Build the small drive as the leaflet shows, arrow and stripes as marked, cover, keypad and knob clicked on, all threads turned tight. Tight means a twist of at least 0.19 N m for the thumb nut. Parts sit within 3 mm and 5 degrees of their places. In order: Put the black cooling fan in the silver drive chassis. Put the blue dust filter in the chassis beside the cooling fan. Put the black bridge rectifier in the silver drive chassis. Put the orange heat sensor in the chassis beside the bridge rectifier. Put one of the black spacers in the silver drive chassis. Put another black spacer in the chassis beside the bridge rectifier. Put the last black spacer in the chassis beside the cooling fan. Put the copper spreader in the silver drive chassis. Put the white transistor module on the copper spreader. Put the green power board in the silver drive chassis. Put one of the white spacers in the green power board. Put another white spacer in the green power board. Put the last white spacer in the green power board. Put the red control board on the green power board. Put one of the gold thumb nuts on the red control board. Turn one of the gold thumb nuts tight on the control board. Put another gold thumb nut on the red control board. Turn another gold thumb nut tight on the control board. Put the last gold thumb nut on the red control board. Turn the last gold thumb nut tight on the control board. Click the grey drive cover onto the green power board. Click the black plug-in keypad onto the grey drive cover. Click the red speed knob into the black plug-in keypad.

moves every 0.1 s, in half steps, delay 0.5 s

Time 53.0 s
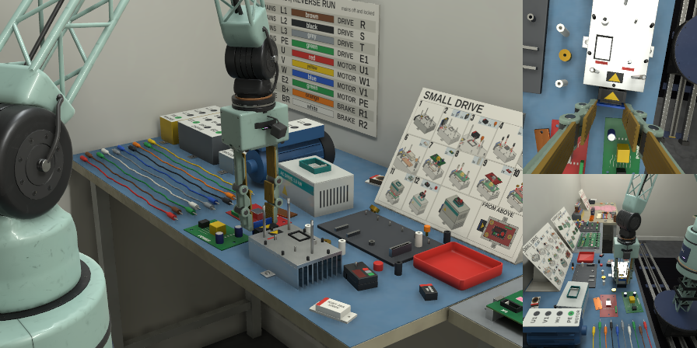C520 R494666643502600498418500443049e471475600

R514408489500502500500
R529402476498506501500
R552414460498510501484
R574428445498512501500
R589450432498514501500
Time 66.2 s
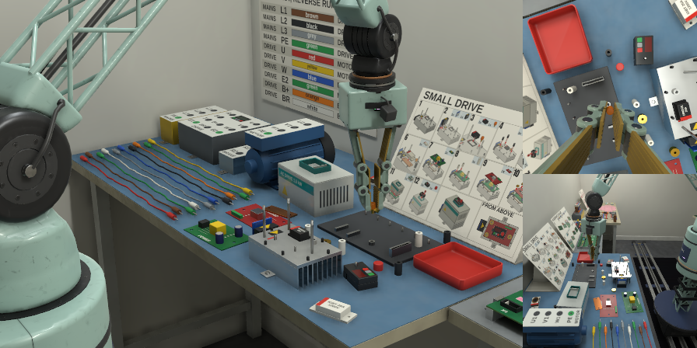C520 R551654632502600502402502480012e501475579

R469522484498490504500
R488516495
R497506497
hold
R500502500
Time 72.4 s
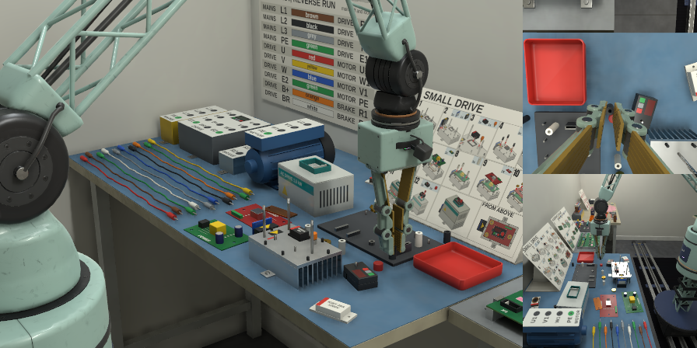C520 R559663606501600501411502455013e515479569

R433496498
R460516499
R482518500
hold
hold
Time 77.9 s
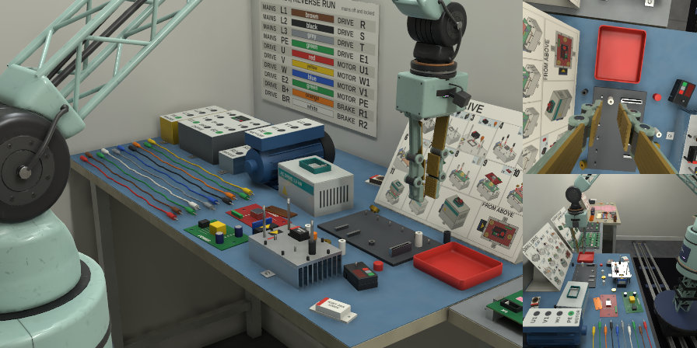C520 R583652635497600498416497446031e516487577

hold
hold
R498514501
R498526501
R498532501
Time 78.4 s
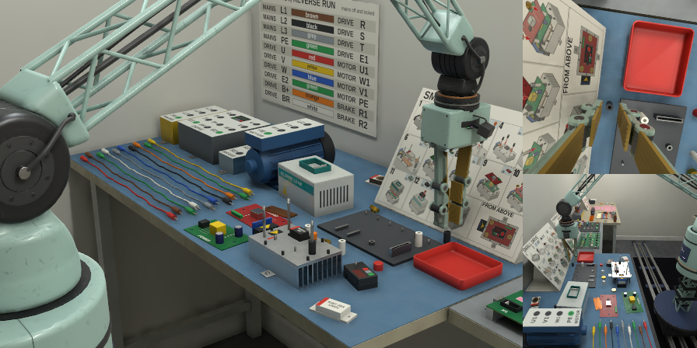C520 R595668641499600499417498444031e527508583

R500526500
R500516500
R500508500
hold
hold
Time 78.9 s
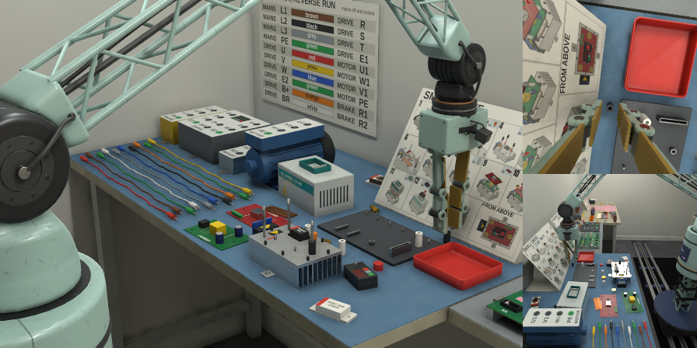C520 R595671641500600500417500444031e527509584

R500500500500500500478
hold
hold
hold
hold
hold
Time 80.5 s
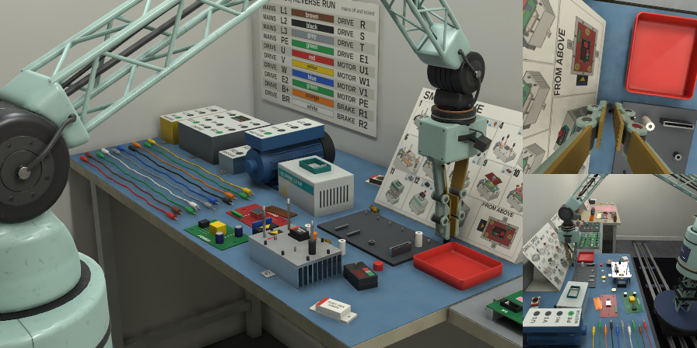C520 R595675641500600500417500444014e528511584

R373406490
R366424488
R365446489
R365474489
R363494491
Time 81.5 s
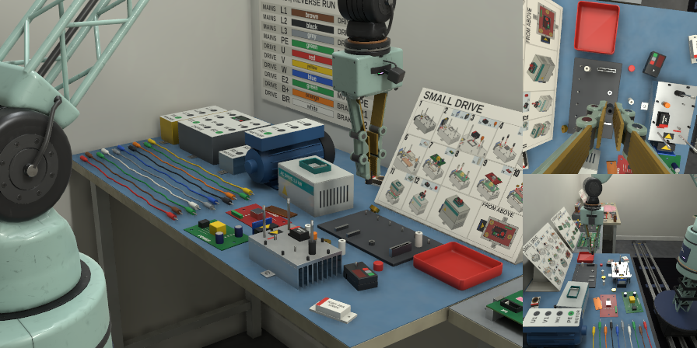C520 R548638637503600501417503444014e493466576

R461522496
R483518498
hold
hold
hold
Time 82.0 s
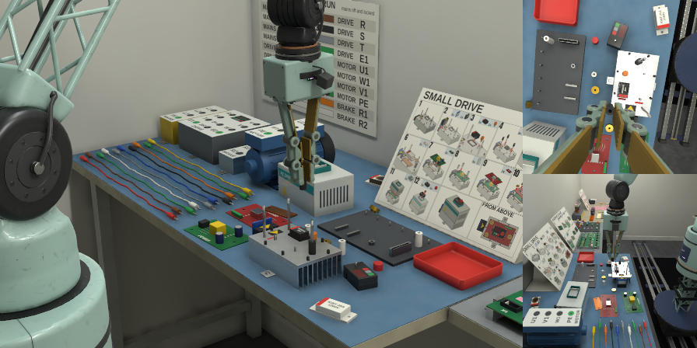C520 R515639635502600500417502444014e476458578

R500504500
R500506500
R500510500
R500510500
R500512500
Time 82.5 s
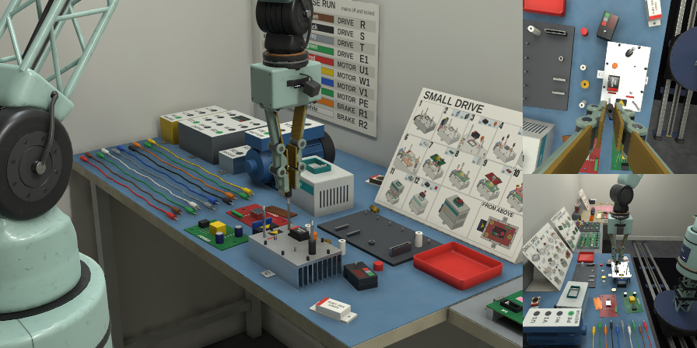C520 R510643634500600500417500444014e475459580

R500512500
R500512500
R500512500
hold
hold
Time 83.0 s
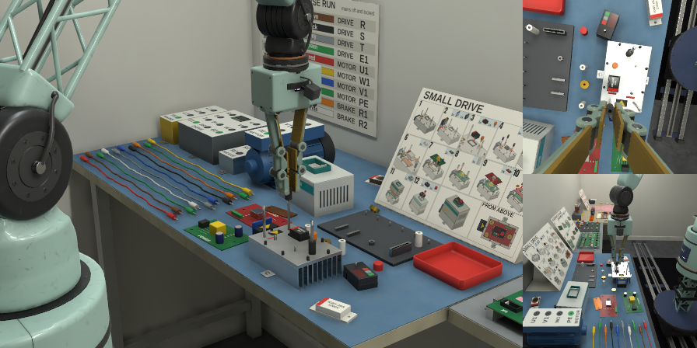C520 R510644634500600500417500444014e476460581

hold
hold
R500518500
R500534500
R500544500
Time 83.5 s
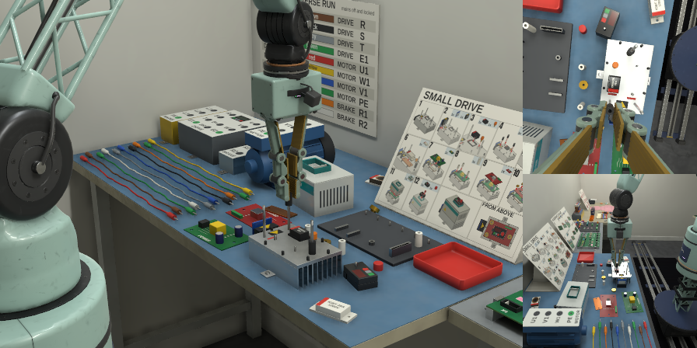C520 R510648634500600500417500444014e477462583

R500540500
R500540500
R500538500
R500526500
R500514500
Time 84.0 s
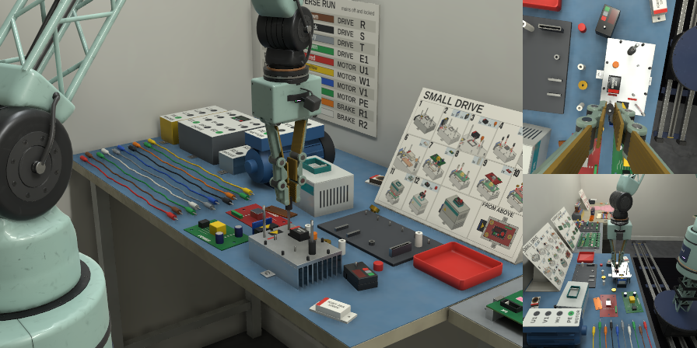C520 R510651634500600500417500444014e478464585

hold
hold
R500502500500500500510
R500502500500500500507
hold
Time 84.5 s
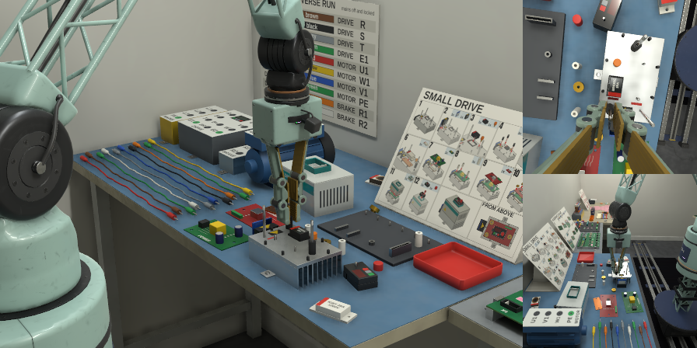C520 R510661634500600500417500444014e481471590

hold
R500492500
R500458500
R500422500
R498404501500498500500
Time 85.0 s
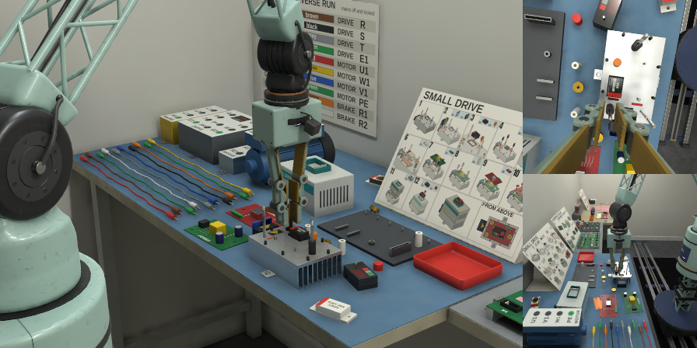C520 R510662634500600500417500444021e482471590

R502412509498496501500
R510444528498488501500
R519476549498480501510
R531496576498470501500
R537494596500460500500
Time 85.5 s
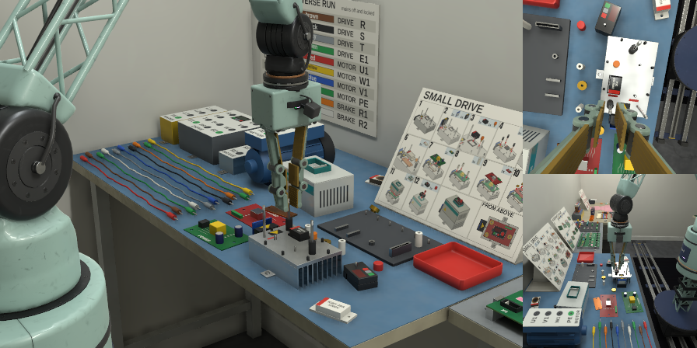C520 R510650634501600500417501444021e479465586

R541492611500452500500
R544494617502450499500
R545498621504450499500
R546500623504450499500
R548502621504448499500
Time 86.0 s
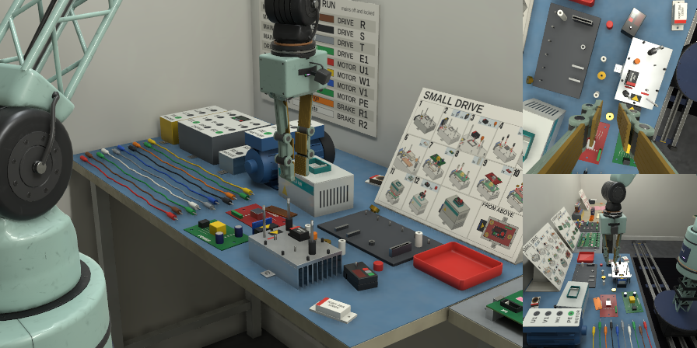C520 R515639647500600500430500429031e476462584

R548506621506448498500
R545508621506450498500
R545510621506450498500
R542514615506452498500
R539516602506458498500
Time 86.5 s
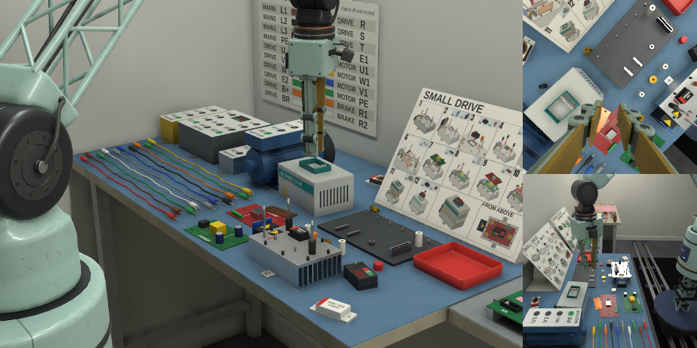C520 R527638679499600498470498405031e480479599

R533538584507466496500
R525564565507474496500
R516586539506484498500
R508594519
R504578507
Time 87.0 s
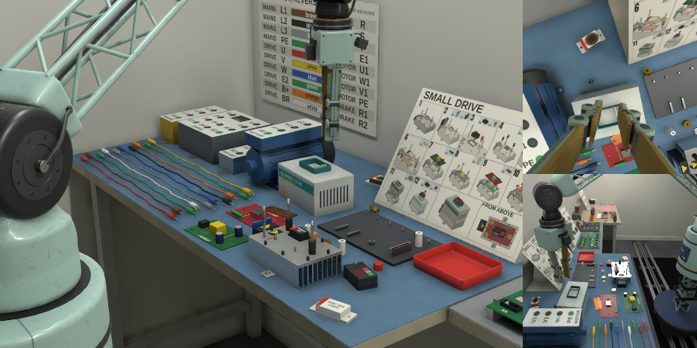C520 R539639713498600497520498402031e487514619

R501556502
R500528500503500497500
hold
hold
hold
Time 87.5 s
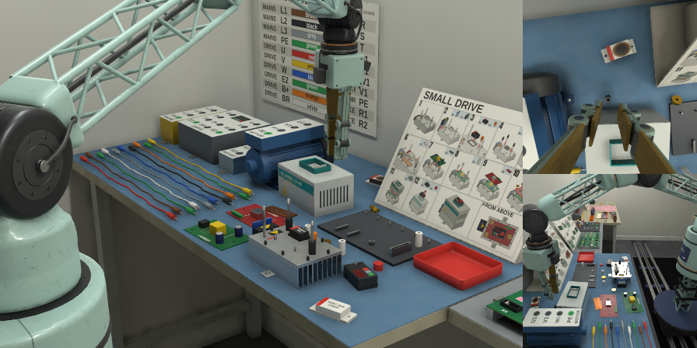C520 R543658723499600498533499406031e490534626

R500516500
R501530502
R503540503
R500536503
R498530501
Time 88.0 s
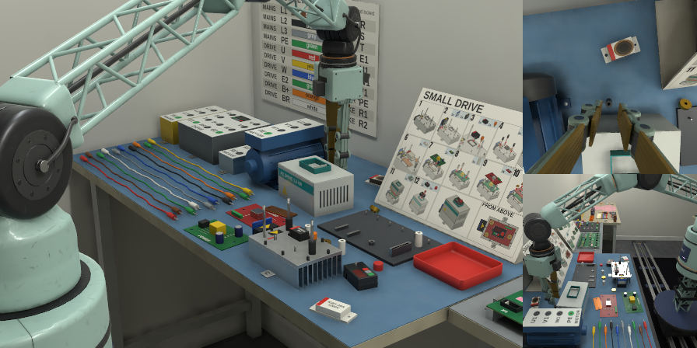C520 R543663723500600500533500406031e490536626

R500524500
R500518500
R500510500
hold
hold
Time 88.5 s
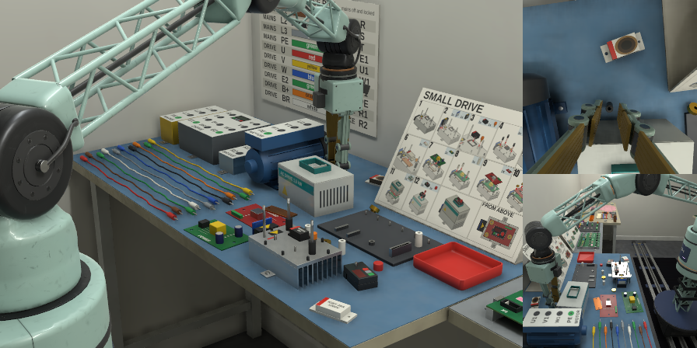C520 R543671723500600499533500406031e491542627

hold
R500500500500500500478
hold
hold
hold
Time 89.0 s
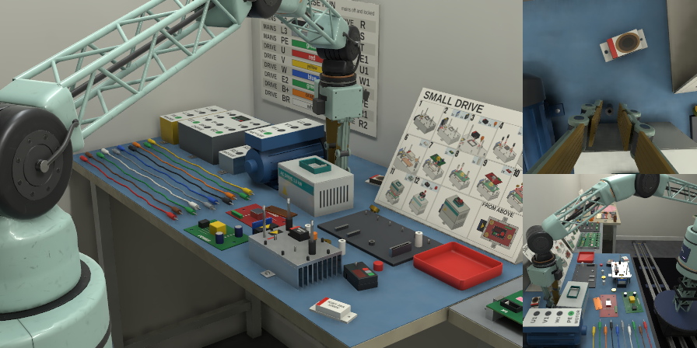C520 R543674723500600500533500406031e491544628

hold
hold
hold
R500500500500500500494
hold
hold
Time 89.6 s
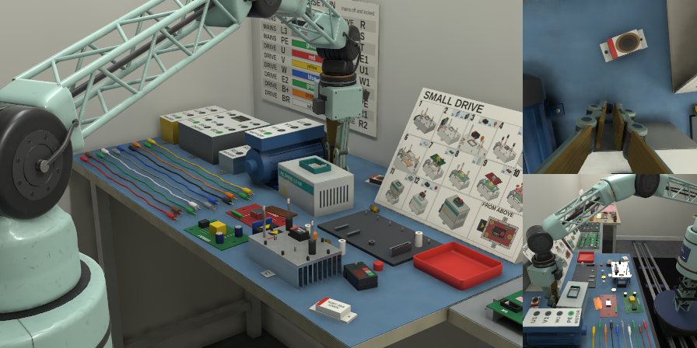C520 R543674723500600500533500406014e491544628

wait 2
R500460500
R500418500
R497394497
R495404491
R487408472
R478406451
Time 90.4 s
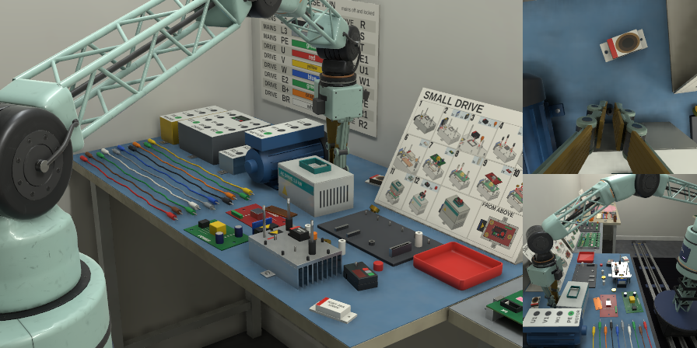C520 R543674723500600500533500406013e491544628

R467428429
R459454415
R454474403497500503500
R449482390
R445490382
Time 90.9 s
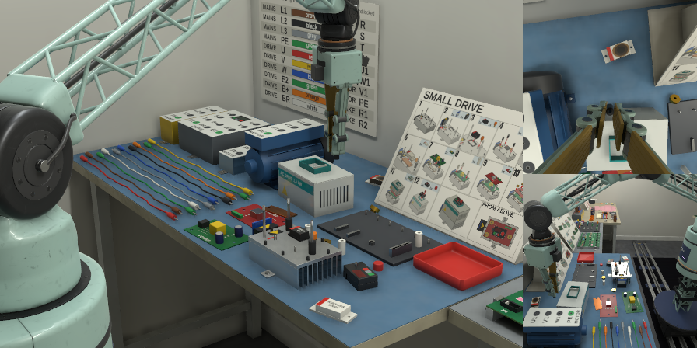C520 R542650721500600501533500406013e489524623

R441494378
R442498375
R442500375
R440504376
R440506376
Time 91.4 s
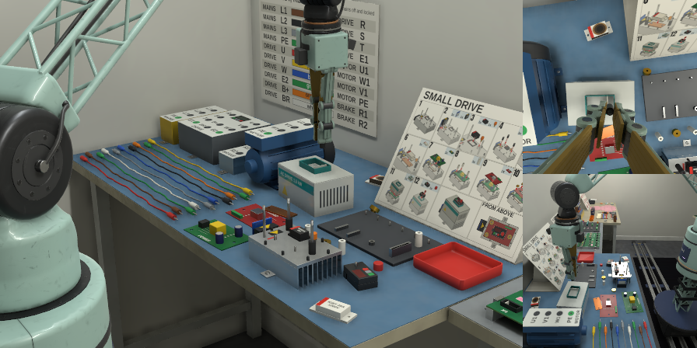C520 R531638697501600503533502406013e481490607

R441508378
R441510378
R446510387
R453510401
R465514425
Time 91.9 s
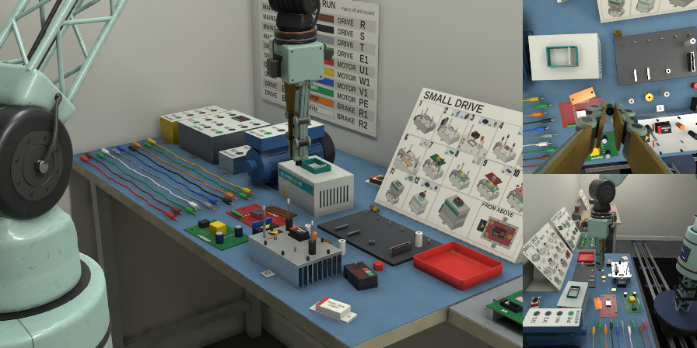C520 R515637663501600503533502406013e474467590

R479520452
R490520475
R496512493
hold
hold
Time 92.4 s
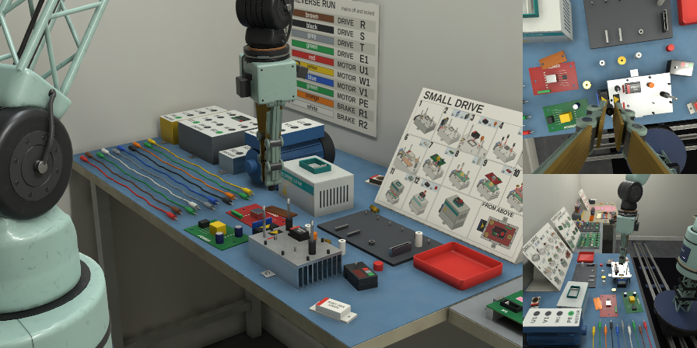C520 R500639632501600503533502406013e468454577

hold
R500504500
R500506500
R500510500
R500510500
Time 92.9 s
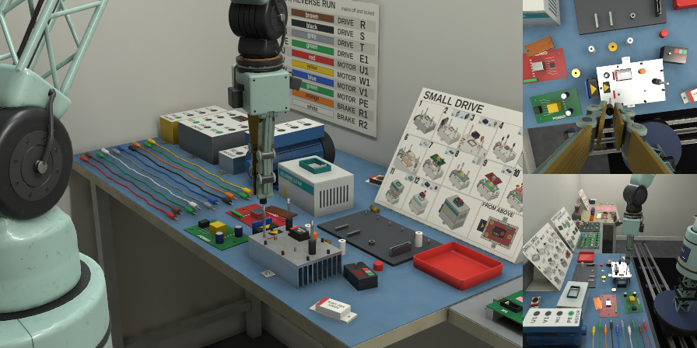C520 R497643625500600500533500406013e469454577

R500512500
R500514500
R500512500
R500512500
hold
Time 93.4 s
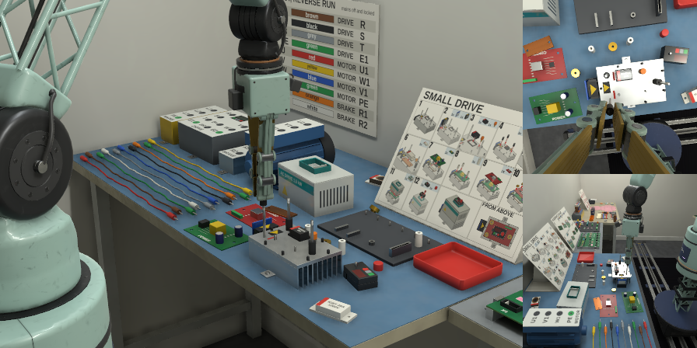C520 R497644625500600500533500406013e469455578

hold
R503508500
hold
R501508502
R498508501
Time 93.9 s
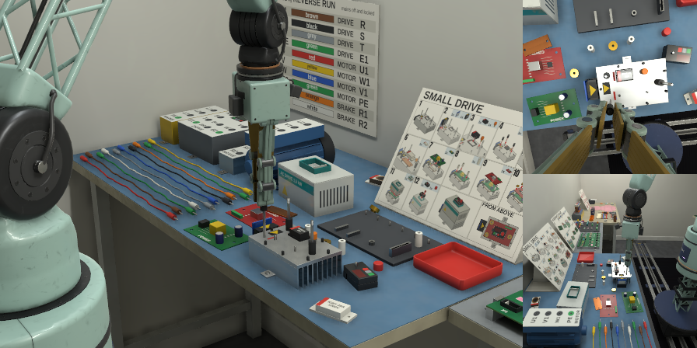C520 R497646625500600500533500406013e470456580

hold
R497508500
hold
R497508497
R499508496
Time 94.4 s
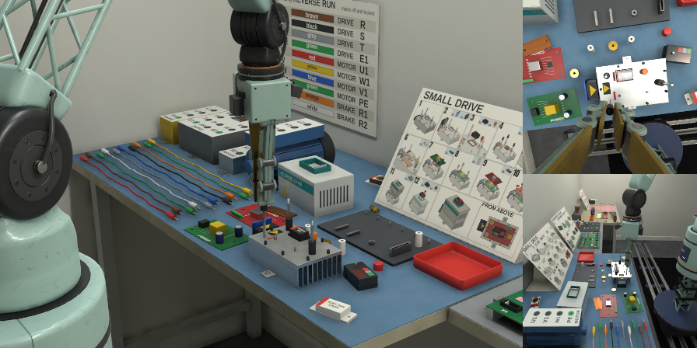C520 R497646625499600500533500405013e471457580

R500508497
hold
R502508499
R503508500
hold
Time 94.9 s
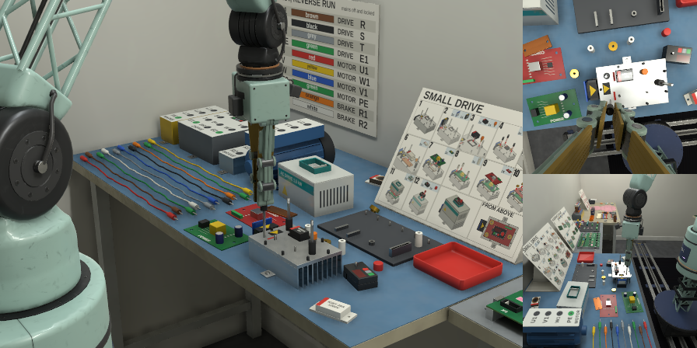C520 R497646625500600501533500406013e470456580

R498502501
hold
hold
hold
R499518498
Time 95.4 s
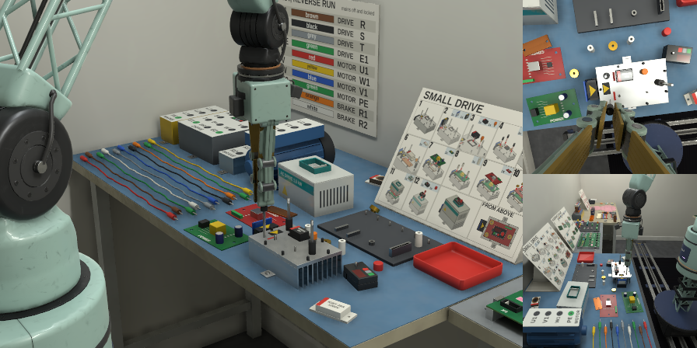C520 R498647625499600500533500406013e471457580

R499534498
R500542500
R500540500
R500542500
R500538500
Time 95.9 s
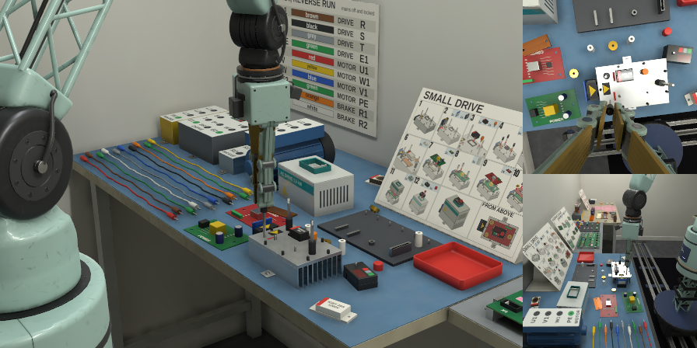C520 R497647625500600500533500406013e471457580

R500526500
R500514500
hold
hold
hold
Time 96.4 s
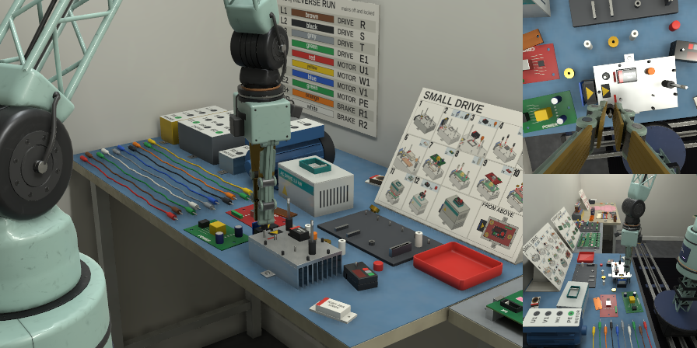C520 R497658625500600500533500406013e475464587

R500502500500500500510
R500502500500500500507
hold
hold
hold
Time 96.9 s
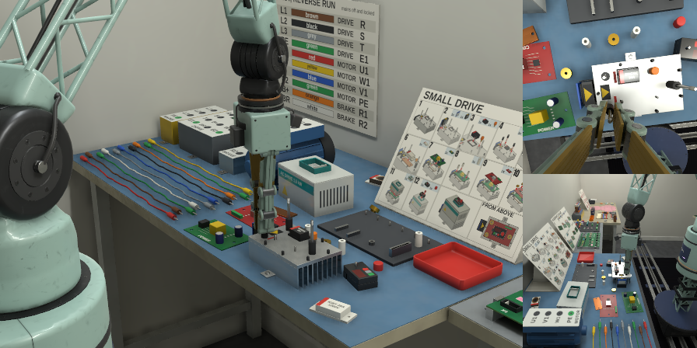C520 R497662625500600500533500406013e476467589

hold
R500478500
R500438500
R500408500
R501404504500502500500
R504428520498510501500
R506462542497520503500
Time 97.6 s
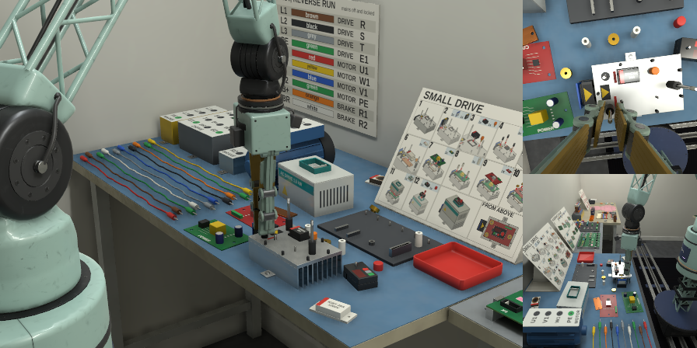C520 R497662625500600500533500406020e476467589

R510488572497534503520
R513496601497548503500
R515494619497556503500
R517498631497562503500
R518516633498564501500
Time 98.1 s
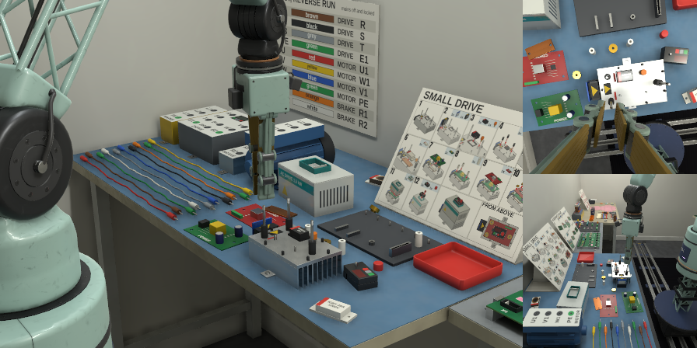C520 R498640628500600501528501404020e468454578

R518546633500564500500
R518576623500558500500
R513592608502550499500
R510588585504540499500
R507568556506528498500
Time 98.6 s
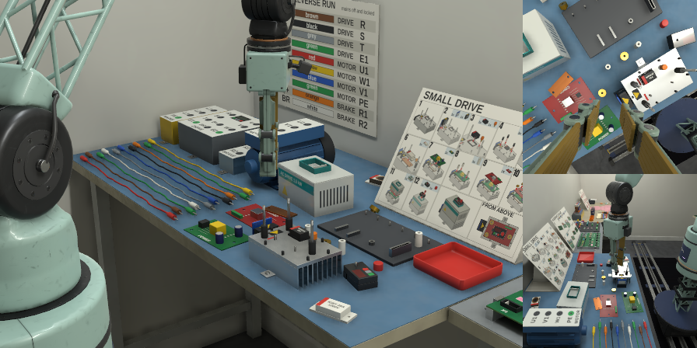C520 R501639654497600497484496401040e468464590

R504544530506516498500
hold
R501506502
hold
hold
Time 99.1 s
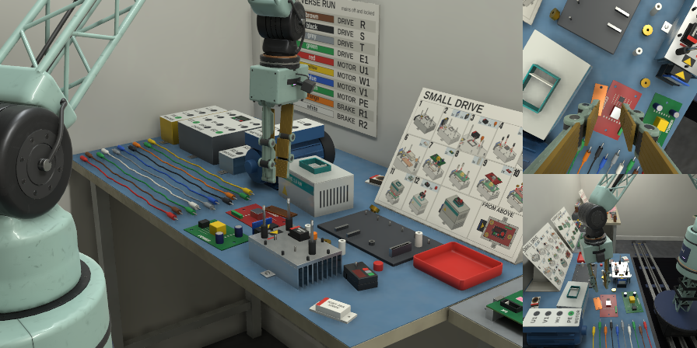C520 R505657684494600493438491422040e473491612

hold
R500516500
R501534502
R501542502
R500538500
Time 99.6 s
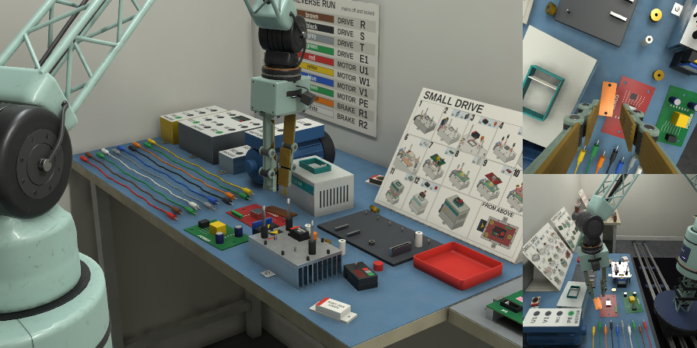C520 R505662688495600496433493426040e474496615

R500538500
R501540502
R501528502
R500518500
R500512500
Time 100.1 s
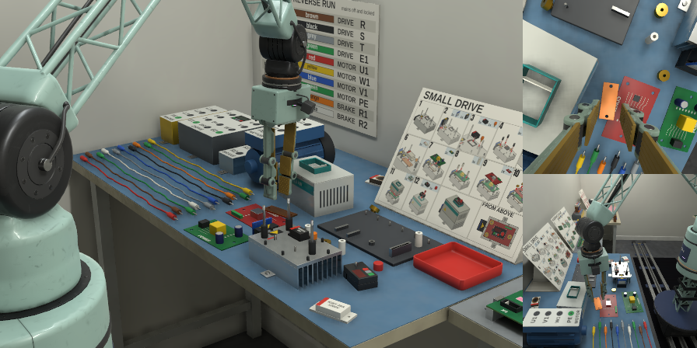C520 R505669688494600496433493426040e475501618

R500508500
hold
R500500500502500499487
hold
hold
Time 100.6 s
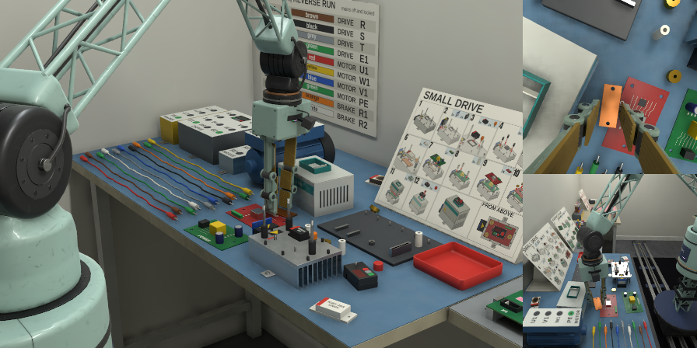C520 R505677688494600496433493426040e476505620

hold
hold
hold
hold
hold
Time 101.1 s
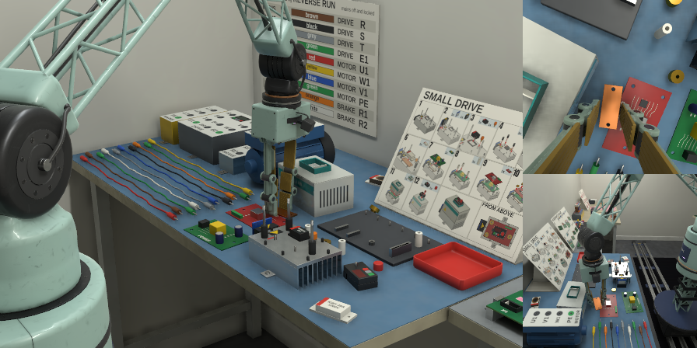C520 R505677689495600497433494426040e476505620

R500502500500500500492
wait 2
R500460487
R500420472500502500500
R500394446500504500500
R502402423499508498500
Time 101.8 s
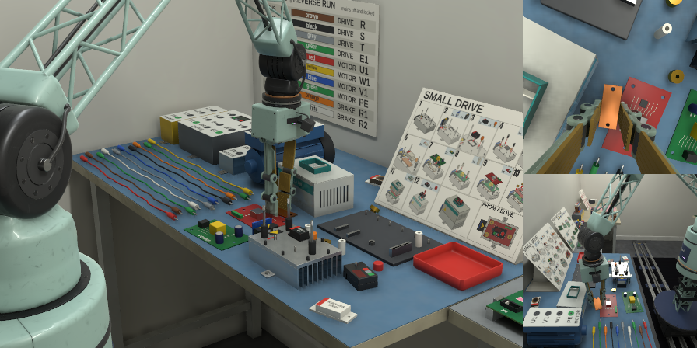C520 R505678688495600497433494426033e476505620

R503406402497510500500
R503406387497510500500
R502426377497510500500
R501446372494512499500
R501474372494512499500
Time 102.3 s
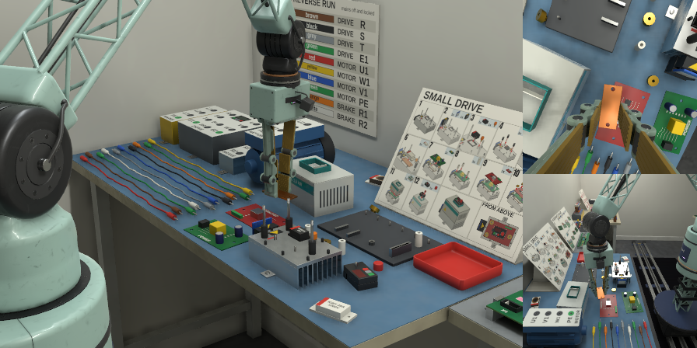C520 R505661680496600499431497427033e475492612

R501494375494512499500
R502506379496512498500
R501508388496510498500
R501506409494508499500
R500506433496506501500
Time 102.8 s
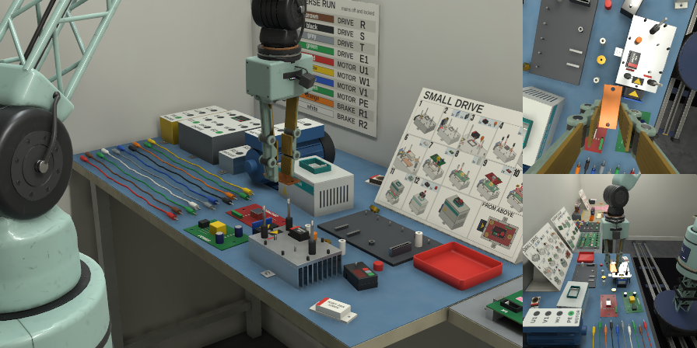C520 R506641645499600501423500436033e472461585

R501512460496504501500
R500522482
R500552497
R500578500
R501576502
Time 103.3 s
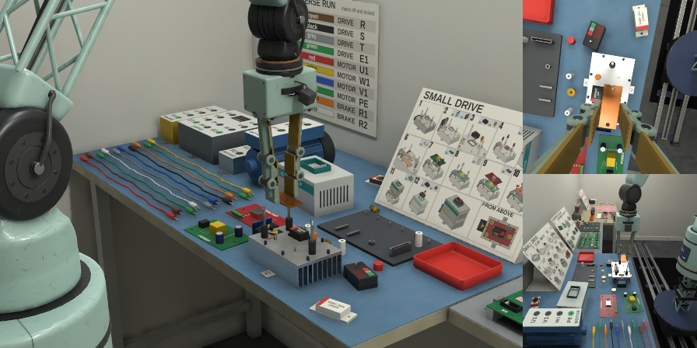C520 R507643619500600502418501442033e475454574

R500550500
R499522498
hold
hold
hold
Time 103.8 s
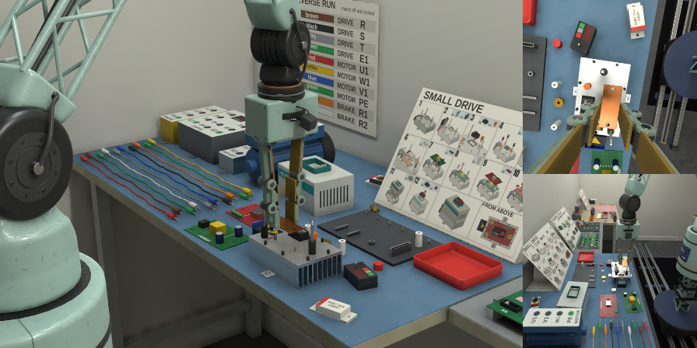C520 R507658616499600499418499443033e482463581

R501504502
R503506500
R502508499
R500510500
R500516500
